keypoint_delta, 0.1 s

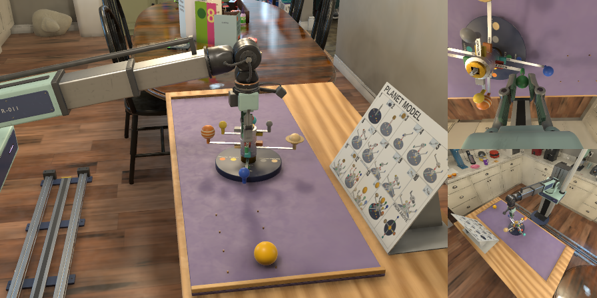R 51 660 1336, 0 100 0, 14 0 -99, 22. Camera 819, -1 47 88, 100 2 0

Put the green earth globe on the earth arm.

R500506499504499478498499522
